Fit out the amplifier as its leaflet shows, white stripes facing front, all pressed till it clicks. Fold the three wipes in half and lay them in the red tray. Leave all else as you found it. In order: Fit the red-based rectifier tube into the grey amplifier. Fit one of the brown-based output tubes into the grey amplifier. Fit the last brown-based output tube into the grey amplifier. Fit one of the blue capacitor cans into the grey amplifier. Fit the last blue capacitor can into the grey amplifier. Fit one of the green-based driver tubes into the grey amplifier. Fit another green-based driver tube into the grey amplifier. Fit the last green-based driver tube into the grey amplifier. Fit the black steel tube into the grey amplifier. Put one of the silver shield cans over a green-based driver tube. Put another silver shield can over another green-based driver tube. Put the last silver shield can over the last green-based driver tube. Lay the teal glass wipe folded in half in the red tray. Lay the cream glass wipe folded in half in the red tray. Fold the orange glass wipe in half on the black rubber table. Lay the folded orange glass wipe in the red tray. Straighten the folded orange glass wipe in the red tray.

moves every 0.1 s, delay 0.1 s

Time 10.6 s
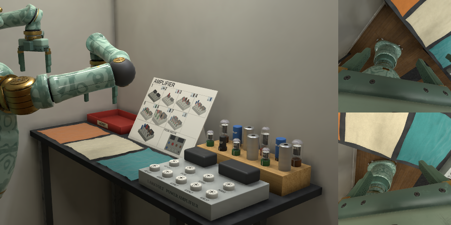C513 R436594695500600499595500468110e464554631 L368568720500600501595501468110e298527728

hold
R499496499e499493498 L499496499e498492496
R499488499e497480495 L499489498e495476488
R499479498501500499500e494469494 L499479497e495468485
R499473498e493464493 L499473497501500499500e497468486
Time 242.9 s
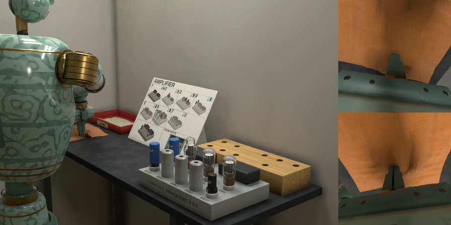C513 R400651771500600500577500563002e428574708 L377651799500600500423500436000e324564761

hold
hold
L501498500
L501496501
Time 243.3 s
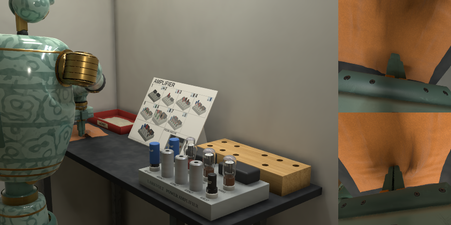C513 R400651771500600500577500563002e428574708 L377651799500600500423500436000e324564761

L502495501
L501495501
L501496500
hold
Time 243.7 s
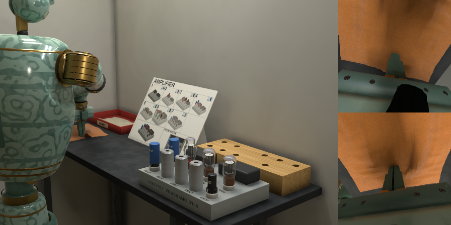C513 R400651771500600500577500563002e428574708 L378649799500600500423500437000e324563761

hold
hold
L502500502500500500540
L504500503500500501540
L504499502499500501532
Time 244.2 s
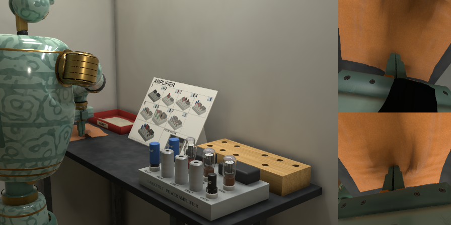C513 R400651771500600500577500563002e428574708 L378649800500600500423500436016e324563761

hold
hold
L499500499
hold
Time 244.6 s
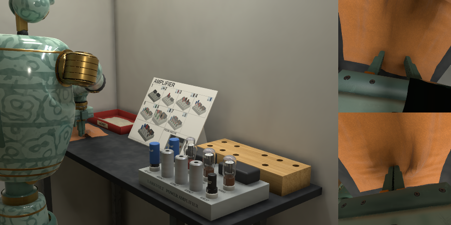C513 R400651771500600500577500563002e428574708 L379649800499600499423498437048e327564761

hold
L500501500
L500503500
L500505500
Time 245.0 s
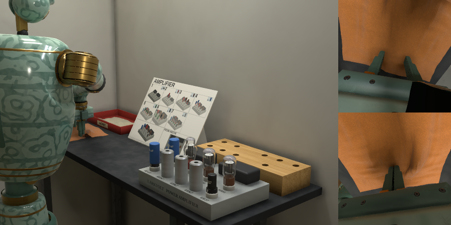C513 R400651771500600500577500563002e428574708 L379650800499600499423498436048e327564761

L500504500
L500503500
L500502500
hold
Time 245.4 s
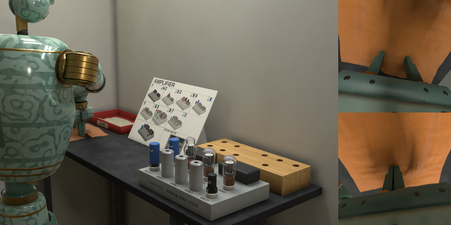C513 R400651771500600500577500563002e428574708 L379651800499600499423499436048e327565761

hold
L500502499500500500497
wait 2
L500502500500500500497
hold
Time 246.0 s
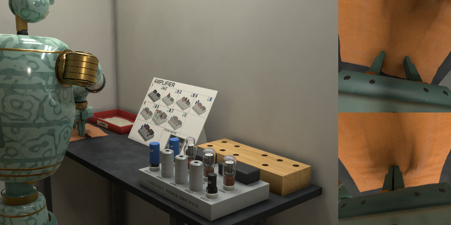C513 R400651771500600500577500563002e428574708 L379651800499600499423499436043e327565760

L500502499500500500497
hold
L500502499500500500497
hold
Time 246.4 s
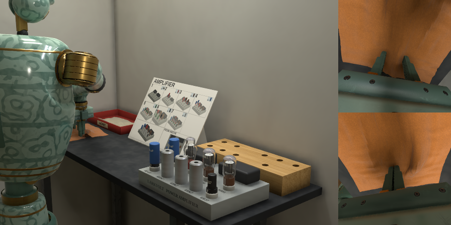C513 R400651771500600500577500563002e428574708 L379651800499600499423499436038e327565761

L500502500500501500497
hold
L500502499500500500497
hold
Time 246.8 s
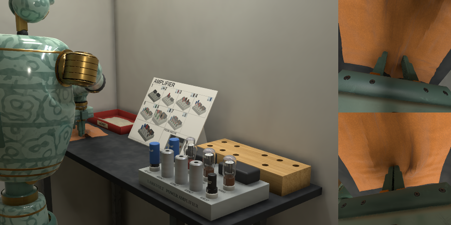C513 R400651771500600500577500563002e428574708 L379651800499600499423499437035e327565760

L500502499500500500497
hold
L500502500500500500497
hold
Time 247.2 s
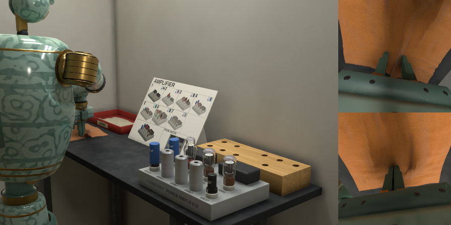C513 R400651771500600500577500563002e428574708 L379651800499600500423499437027e327565760

L500502499500500500497
hold
L499502499500500500497
hold
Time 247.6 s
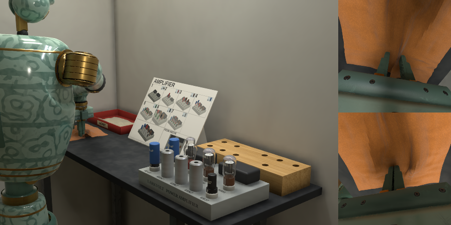C513 R400651771500600500577500563002e428574708 L379651800499600500423499436024e327565760

L500502500499500499497
hold
L500502500500500500497
hold
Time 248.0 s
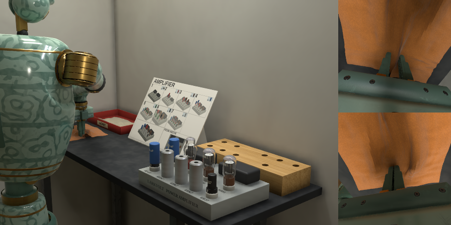C513 R400651771500600500577500563002e428574708 L379651800499600499423499436017e327565760

L500502499500500500497
hold
L500502500500500500497
hold
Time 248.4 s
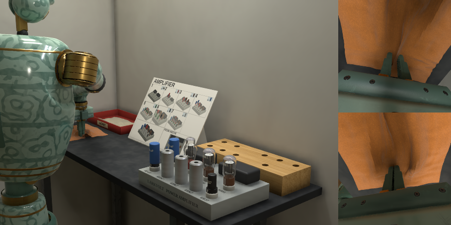C513 R400651771500600500577500563002e428574708 L379651800499600499423499436014e327565760

L500502500500500500497
hold
L500502500500500500497
hold
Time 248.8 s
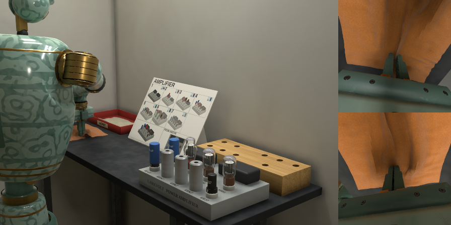C513 R400651771500600500577500563002e428574708 L379651800499600499423499436008e327565760

hold
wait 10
L500503500500500500497
hold
L500504500
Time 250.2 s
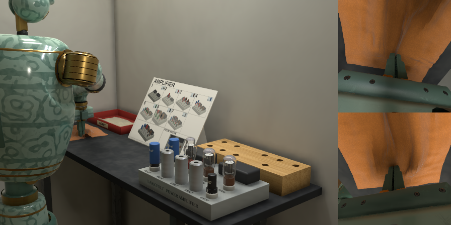C513 R400651771500600500577500563002e428575708 L379651800499600499423498436002e327565760

hold
hold
R500499500 L500501500500501499505
R500496500 L500498500
R501492500500501500500 L500494500
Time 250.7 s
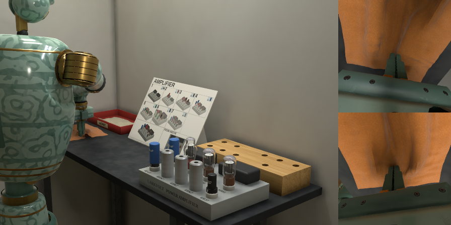C513 R400651771500600500577500563002e429574708 L379650800499600499422499437002e326565761

R500489499 L500490499500501500500
R500486499500502500500 L499486499500502500500
R500485499 L499484499500502500500
R500484500500502500500e506488503 L499484499500502500500e495487502
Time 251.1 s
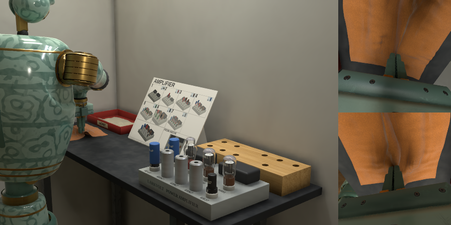C513 R400645771500600500579500562002e432571708 L379645800500600499421499438002e324562761

R499484499 L500484499
R500486499500502500500 L499485499500501500500
R500488499 L499487499500502499500
R500490499499501500500 L500491499
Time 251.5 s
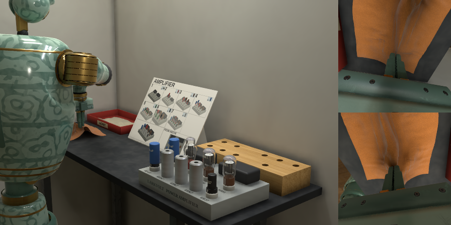C513 R400640771500600500580500560002e435567709 L378639800500600500420500440002e322558762

R500493499 L500493500
hold
R500499500 L500498499
hold
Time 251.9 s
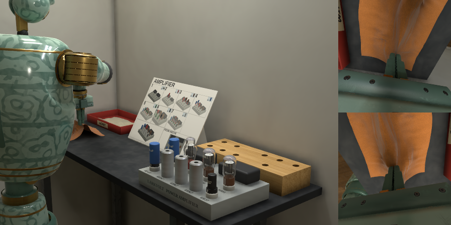C513 R400638771500600500580500559002e435566710 L378638800500600500420500441002e322557762

hold
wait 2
R500495499 L500496500
R500491499 L500491499
R501486499 L500486499
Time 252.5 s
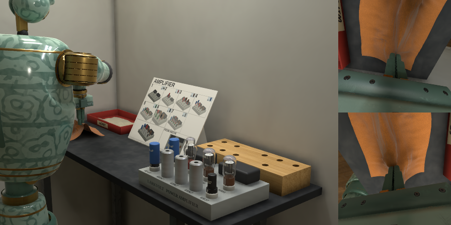C513 R400636771500600500580500559002e435565710 L379636800501600500420500441002e322556762

R501482499 L500482498
R501478499500499500500 L500478498500499501500
R501477498 L500477498
R502477498500499500500 L501477498500499500500
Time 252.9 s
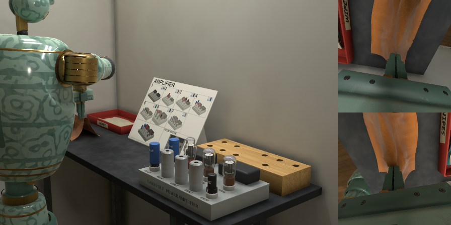C513 R401629771500600500580500560002e438562710 L379629800500600500420500440002e320553762

R503476498500499500500 L502477497
R504476498500499500500 L503476497500499500500
R505477498500499500500 L503476496500499500500e500484499
R505478497500498500500 L504477496500498500500e502484499
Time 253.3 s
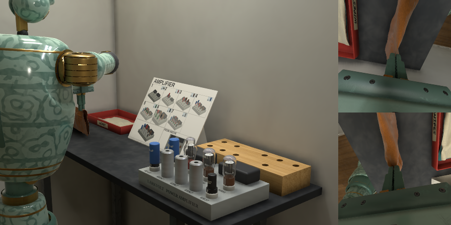C513 R402619770500600500579500561002e441557710 L380619799500600500421500439002e319547762

R505477497 L503477497
R505478497 L504478497
R505480498499499500500e505485498 L503480497500499500500
R504485498 L503485497
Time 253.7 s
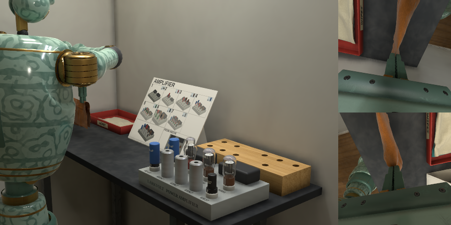C513 R404610769500600500578500563002e445551710 L381610798500600500422500437002e319541761

R502489498 L502489498
R501494499 L501494499
L500497499
hold
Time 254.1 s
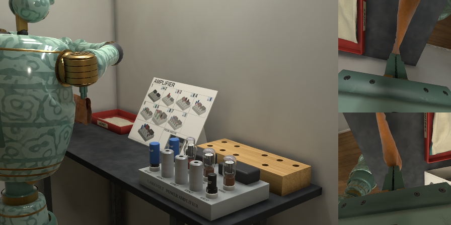C513 R406606769500600500578500563002e446548710 L382606797500600500422500437002e320539761

R499500499
hold
hold
hold
